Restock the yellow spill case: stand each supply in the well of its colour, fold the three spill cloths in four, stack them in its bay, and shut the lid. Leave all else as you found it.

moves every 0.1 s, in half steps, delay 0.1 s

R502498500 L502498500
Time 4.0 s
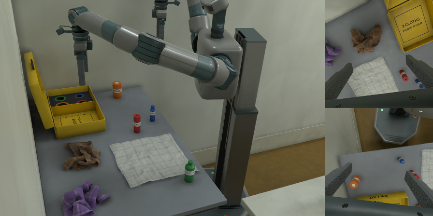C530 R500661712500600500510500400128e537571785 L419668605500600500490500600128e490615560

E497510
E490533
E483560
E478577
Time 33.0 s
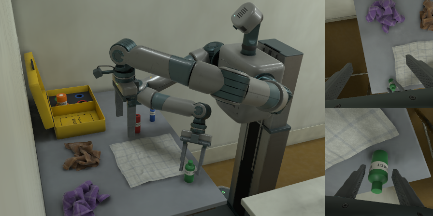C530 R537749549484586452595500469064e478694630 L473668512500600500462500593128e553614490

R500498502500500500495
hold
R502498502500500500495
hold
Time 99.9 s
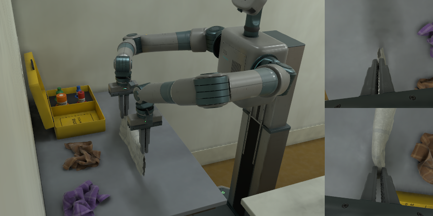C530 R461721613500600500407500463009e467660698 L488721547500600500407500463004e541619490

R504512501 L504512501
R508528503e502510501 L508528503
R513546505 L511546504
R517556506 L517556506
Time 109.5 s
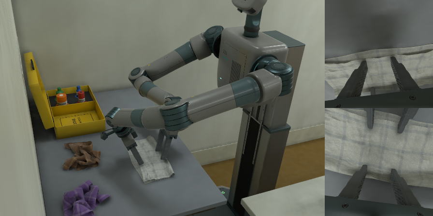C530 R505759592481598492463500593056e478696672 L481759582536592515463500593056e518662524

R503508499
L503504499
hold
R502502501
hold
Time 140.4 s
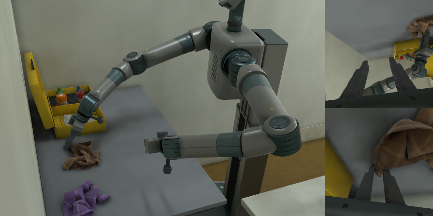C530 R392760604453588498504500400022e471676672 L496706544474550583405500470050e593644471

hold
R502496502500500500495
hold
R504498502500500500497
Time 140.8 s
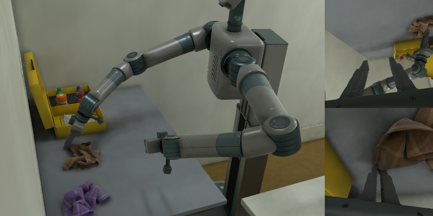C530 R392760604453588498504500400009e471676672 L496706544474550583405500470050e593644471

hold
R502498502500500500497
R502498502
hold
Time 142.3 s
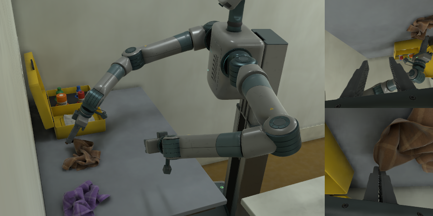C530 R396750602450586495508499400003e468671680 L496706544474550583405500470050e593644471

R551390488499486508500
R553392490499486508500
R555392494499486508500
R556394498499486508500
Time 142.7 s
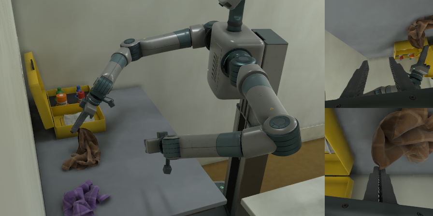C530 R404732600446584491516499401003e465663687 L496706544474550583405500470050e593644471

R560394500497480510500
R562396503495474512500
R564396505493468512500
R566398507493468512500
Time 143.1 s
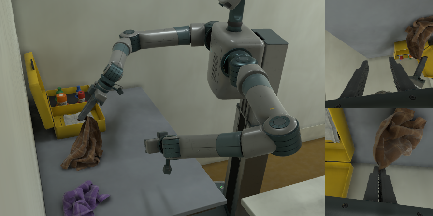C530 R414715599443580484527499404003e463653695 L496706544474550583405500470050e593644471

R568398509493470510500
R570398509493470510500
R569400511493470510500
R569400511493470510500
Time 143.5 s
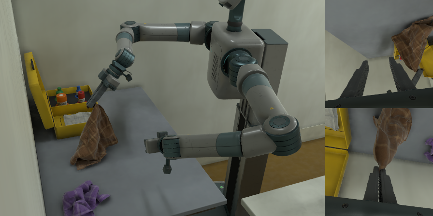C530 R424698600442576470543498410003e463645706 L496706545474550583405500470050e593644471

R569400513495470512500
R569398511493470512500
R571398511493470512500
R569400511493470510500
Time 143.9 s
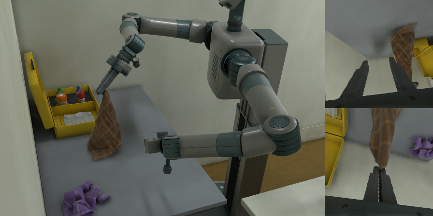C530 R436682602443571458558498419003e464636715 L496706544474550583405500470050e593644471

R569400511493470510500
R565400511493470510500
R563398511491472509500
R559394510491474507500
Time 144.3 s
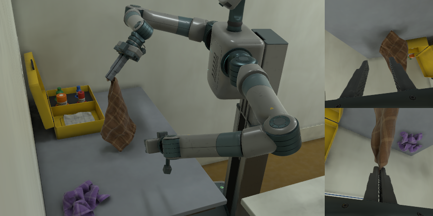C530 R447665603447565446571499429003e467628723 L496706544474550583405500470050e593644471

R557390510491476507500
R553392510491478507500
R546406507492480505500
R534428506494484506500
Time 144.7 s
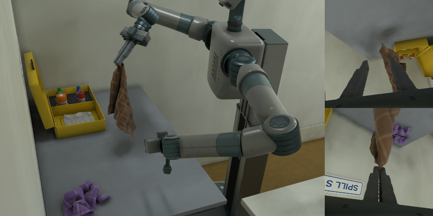C530 R456648605452560436580500440003e470620730 L496706544474550583405500470050e593644471

R520458505
R510480505
hold
hold
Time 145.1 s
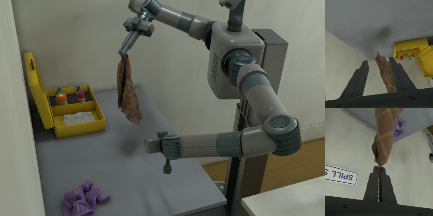C530 R460639605455558432584500446003e472616733 L496706545474550583405500470050e593644471

hold
hold
hold
R502498502
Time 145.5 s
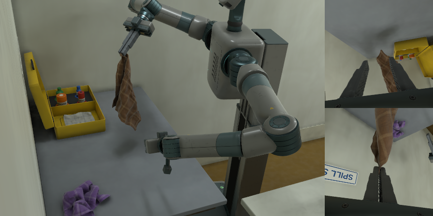C530 R460639605455557431584500446003e472616733 L496706544474550583405500470050e593644471

hold
hold
hold
hold
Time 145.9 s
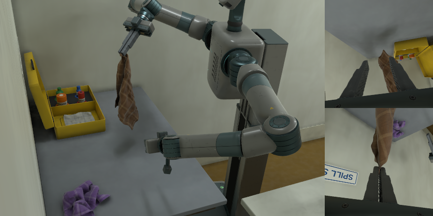C530 R460639605455557431584500446003e472616733 L496706544474550583405500470050e593644471

hold
hold
hold
hold
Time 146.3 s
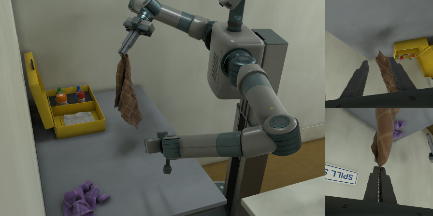C530 R460639605455557431584500446003e472616733 L496706544474550583405500470050e593644471

hold
hold
hold
hold
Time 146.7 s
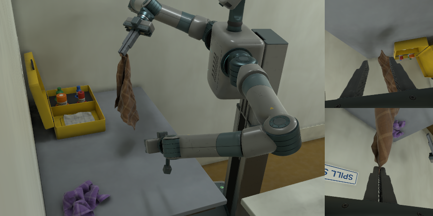C530 R460639605455557431584500446003e472616733 L496706544474550583405500470050e593644471

hold
hold
hold
hold
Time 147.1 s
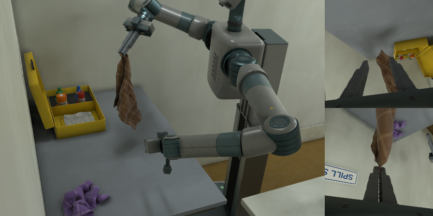C530 R460639605455557431584500446003e472616733 L496706544474550583405500470050e593644471

hold
hold
hold
hold
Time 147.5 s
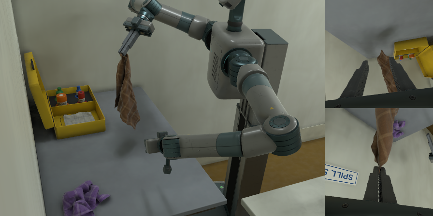C530 R460639605455557431584500446003e472616733 L496706544474550583405500470050e593644471

hold
hold
hold
hold
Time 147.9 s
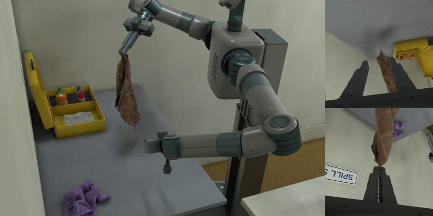C530 R460639605455557431584500446003e472616733 L496706544474550583405500470050e593644471

hold
hold
hold
hold
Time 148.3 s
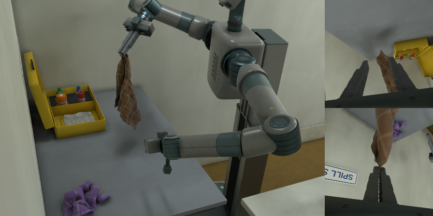C530 R460639605455557431584500446003e472616733 L496706544474550583405500470050e593644471

hold
hold
hold
hold
Re511472509
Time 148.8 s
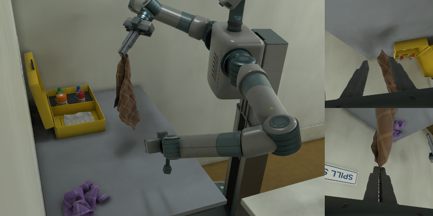C530 R460639605455557431584500446003e472616733 L496706544474550583405500470050e593644471

Re523442516
Re533420518
Re539412517
Re541412513
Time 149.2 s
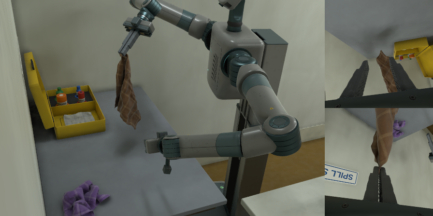C530 R460639605455557431584500446003e475609735 L496706544474550583405500470050e593644471

Re544412507
Re544416503
Re544418497
Re547418493
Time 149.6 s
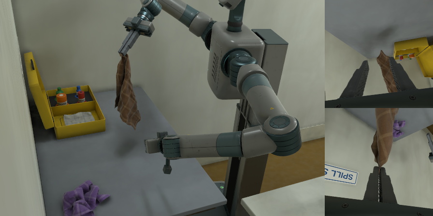C530 R460639605455557431584500446003e482595736 L496706544474550583405500470050e593644471

Re549418490
Re551420484
R502496504e552422480
Re552424476
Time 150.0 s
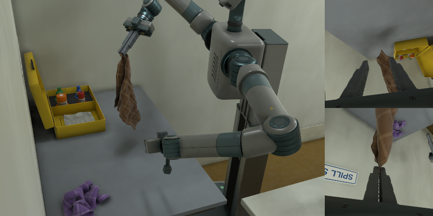C530 R460639605455557431584500446003e490581735 L496706544474550583405500470050e593644471

Re554426472
Re552430468
Re553434466
Re551440464
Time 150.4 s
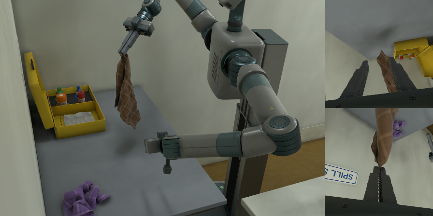C530 R460639605456557431584500446003e499569731 L496706544474550583405500470050e593644471

Re547446461
Re545452463
R502498504500498500500e539458465 L502498502502500500500
R502500504500492500500e526472478 L498500506504500502500
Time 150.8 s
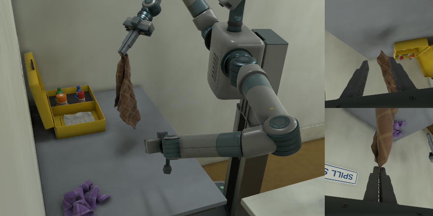C530 R460639605456557431584500446003e507560725 L496706544474550583405500470050e593644471

R502498504500484500500e513486491 L493502512506498502500
R502498502500476500500 L489504517510498505500
R500498500500470500500 L484504521514498505500
R500498500498466500500 L482504523516498505500
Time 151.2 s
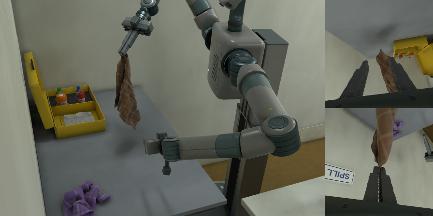C530 R460639605461558428588500452003e511556723 L495706546473547584405500470050e591645471

R502498498498464500500 L480504523516496505500
R504498500500464500500 L482506521516496505500
R504496500500464500500 L482506521516496505500
R504496502500464500500 L482506521516498507500
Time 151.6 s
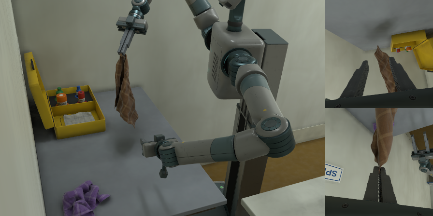C530 R460639604476557422595500470003e510556723 L492707549471539587405500468050e587646470

R504498502500464500500 L482506521516498507500
R502498504500464500500 L482506523516498507500
R502500504500464500500 L482504523516496505500
R502498504500464500500 L480504521516496505500
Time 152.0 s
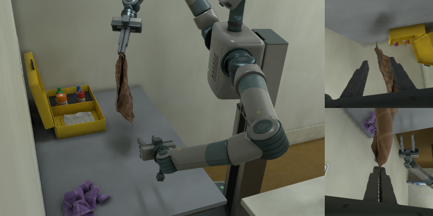C530 R460639604492558419600500490003e509557720 L489709552468529590406499467050e582648471

R504498504500464500500 L482504521516496505500e466512502
R504498504498464500500 L482504521516496507500
R504498504498464500500 L482506521516496507500
R504498504498464500500 L482506521516496505500
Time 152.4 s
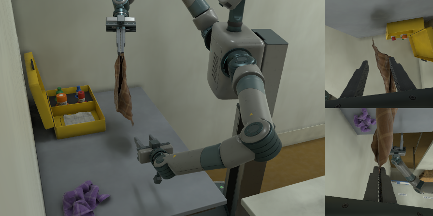C530 R460639604509558419599500511003e504560717 L486710555466520592406500465050e577650471

R504498506500462500500 L482506521516498505500
R504498506500464500500 L482504521516498505500
R504498506500464500500 L482504521514498505500
R502498506500470500500 L485504517512496505500
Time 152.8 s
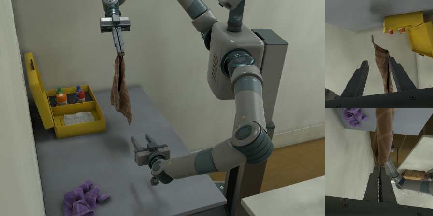C530 R460639605526557422595500532003e498565714 L482711558464510593407500464050e572654472

R502500506500476500500 L489502515510498505500
hold
hold
R504496502
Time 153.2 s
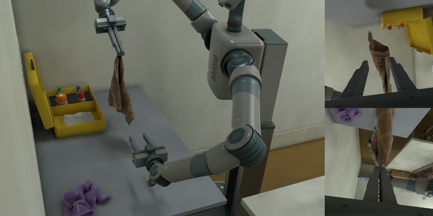C530 R460639605537557427589499545003e493569710 L480712560463503593407500462050e568657473

hold
hold
hold
hold
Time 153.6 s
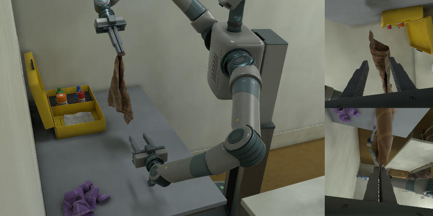C530 R460639605538557427589499546003e493569710 L480712561462503593407500462050e568657473

hold
hold
hold
hold
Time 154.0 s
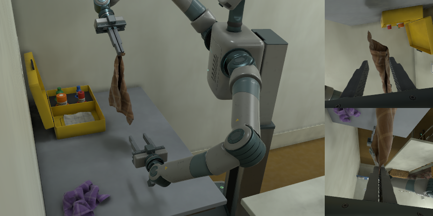C530 R460639605538557427589499546003e493569710 L480712561462503593407500462050e568657473

hold
hold
hold
hold
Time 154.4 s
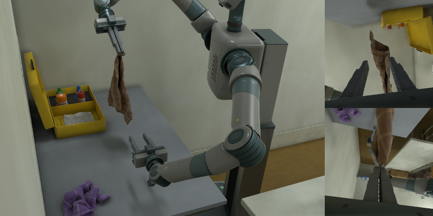C530 R460639605538557427589499546003e493569710 L480712561462503593407500462050e568657473

hold
hold
hold
hold
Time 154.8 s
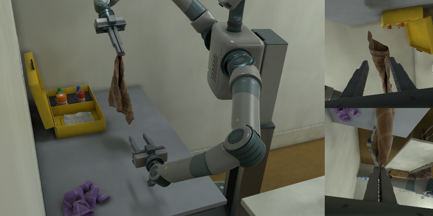C530 R460639605538557427589499546003e493569710 L480712561462503593407500462050e568657473

hold
hold
hold
hold
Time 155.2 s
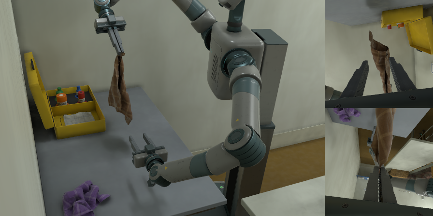C530 R460639605538557427589499546003e493569710 L480712561462503593407500462050e568657473

L493492516500500500493
L482484531
L468474548
L460466559
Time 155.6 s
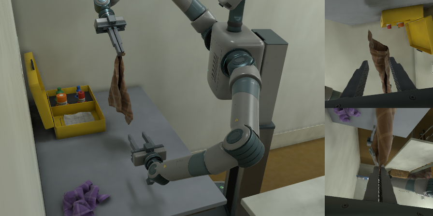C530 R460639605538557427589499546003e493569710 L478711563463503593407500463050e567658473

L453462565
L453462567e449502512
L453464565500498500493e445500514
L455464565
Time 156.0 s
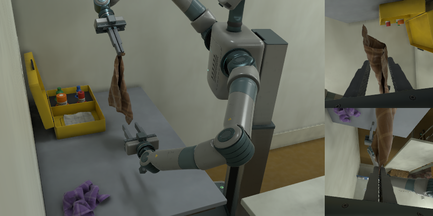C530 R460639605538557427589499546003e493569710 L470705573463503593407500463036e560658475

L462470555
L471476542
L484484525
hold
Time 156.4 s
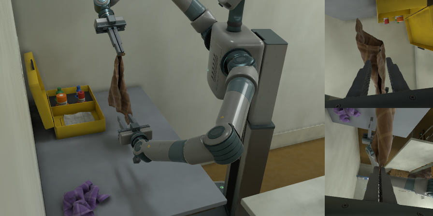C530 R460639605538557427589499546003e493569710 L464701582462503592407500462036e552659477

hold
hold
hold
L499498516500500500496
L496496528
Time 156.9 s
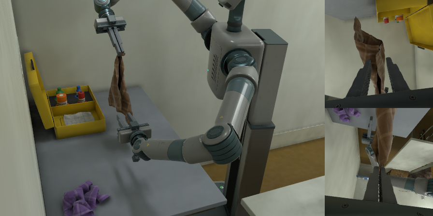C530 R460639605538557427589499546003e493569710 L463700582462503592408500462036e551659477

L493492544
L488490549
L486490555
L486492557
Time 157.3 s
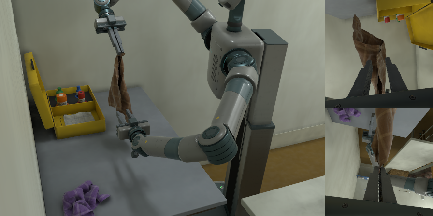C530 R460639605538557427589499546003e493569710 L462699589462503592407500462032e548660478

L484494557
L482496555e456516523
L485498547e458508521
L487496535e469506516
